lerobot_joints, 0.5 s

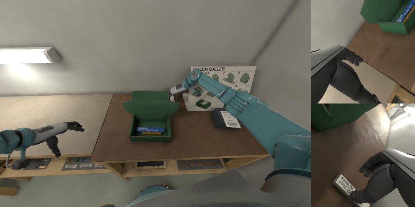R joints 63 36 -54 50 95 -63 -84, 608 -295 70, 22 -5 -97, 23 97 0, 49, tips 15 15 125, 21 79 126, 4 79 126. L joints 67 80 -78 126 67 -44 17, 414 281 147, 0 0 -100, -82 57 0, 96, tips 15 13 123, 21 -106 124, 4 -106 125. Torso joints 350. Base. Head -16 47. Camera 130 -22 586, 66 -19 -73, -27 -96 0
{"right_j1.pos": 62.6, "right_j2.pos": 36.3, "right_j3.pos": -54.3, "right_j4.pos": 50.4, "right_j5.pos": 95.1, "right_j6.pos": -62.8, "right_j7.pos": -83.8, "right_grip.pos": 51, "right_thumb_x.pos": 14.6, "right_thumb_y.pos": 14.9, "right_thumb_z.pos": 124.8, "right_index_x.pos": 21.4, "right_index_y.pos": 78.8, "right_index_z.pos": 125.9, "right_middle_x.pos": 3.6, "right_middle_y.pos": 78.6, "right_middle_z.pos": 125.7, "left_j1.pos": 67.1, "left_j2.pos": 79.7, "left_j3.pos": -78.0, "left_j4.pos": 125.5, "left_j5.pos": 66.8, "left_j6.pos": -44.0, "left_j7.pos": 16.5, "left_grip.pos": 100, "left_thumb_x.pos": 14.9, "left_thumb_y.pos": 12.6, "left_thumb_z.pos": 122.8, "left_index_x.pos": 21.1, "left_index_y.pos": -105.9, "left_index_z.pos": 124.1, "left_middle_x.pos": 4.4, "left_middle_y.pos": -106.2, "left_middle_z.pos": 125.4, "t1.pos": 350.4, "forward.pos": 0.0, "left.pos": 0.0, "turn_left.pos": 0.0, "pan.pos": -15.9, "tilt.pos": 46.9}

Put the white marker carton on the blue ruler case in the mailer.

{"right_j1.pos": 60.1, "right_j2.pos": 31.2, "right_j3.pos": -52.8, "right_j4.pos": 40.2, "right_j5.pos": 95.5, "right_j6.pos": -59.7, "right_j7.pos": -91.7, "right_grip.pos": 51, "right_thumb_x.pos": 14.7, "right_thumb_y.pos": 15.0, "right_thumb_z.pos": 124.8, "right_index_x.pos": 21.4, "right_index_y.pos": 78.8, "right_index_z.pos": 125.8, "right_middle_x.pos": 3.6, "right_middle_y.pos": 78.7, "right_middle_z.pos": 125.6, "left_j1.pos": 67.1, "left_j2.pos": 79.7, "left_j3.pos": -78.0, "left_j4.pos": 125.5, "left_j5.pos": 66.8, "left_j6.pos": -44.0, "left_j7.pos": 16.5, "left_grip.pos": 100, "left_thumb_x.pos": 15.0, "left_thumb_y.pos": 12.6, "left_thumb_z.pos": 122.8, "left_index_x.pos": 21.2, "left_index_y.pos": -106.1, "left_index_z.pos": 124.3, "left_middle_x.pos": 4.5, "left_middle_y.pos": -106.7, "left_middle_z.pos": 125.0, "t1.pos": 350.4, "forward.pos": 0.1, "left.pos": 0.1, "turn_left.pos": 0.0, "pan.pos": -15.9, "tilt.pos": 46.9}
